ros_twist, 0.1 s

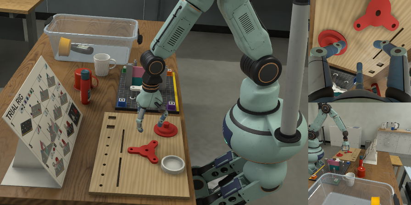R 374 104 78, 0 0 -100, 100 0 0, 76, tips 0 -46 146, 40 23 146, -40 23 146. Base. Camera 416 1236 862, -5 -85 -52, -100 0 8

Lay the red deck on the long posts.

twist: {linear: {x: -0.007, y: 0.211, z: -0.041}, angular: {x: -0.02, y: -0.04, z: -0.05}}
gripper: {position: 0.076}
thumb: {thumb_x: 0.000, thumb_y: 0.000, thumb_z: 0.000}
index: {index_x: 0.000, index_y: 0.000, index_z: 0.000}
middle: {middle_x: 0.000, middle_y: 0.000, middle_z: 0.000}
cmd_vel: {linear: {x: 0.000, y: 0.000}, angular: {z: 0.00}}
